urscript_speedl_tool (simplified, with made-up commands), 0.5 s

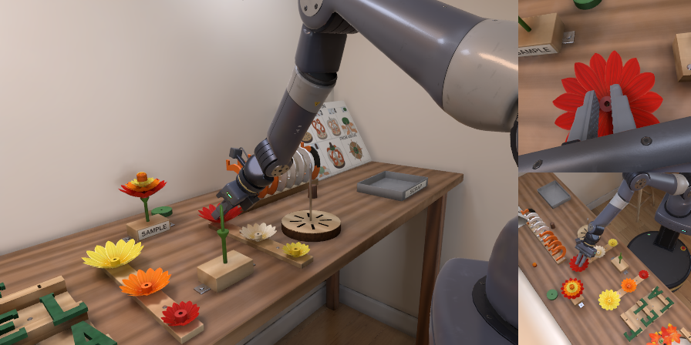R -112 311 804, -61 70 37, 52 0 85, 17. Base. Camera 1154, -1 25 97, 100 4 0

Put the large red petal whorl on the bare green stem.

speedl(in_tool([0.027, -0.098, -0.141, 0.00, 0.00, 0.00]), a=5)
rq_move(219)
set_base([0.000, 0.000, 0.000])
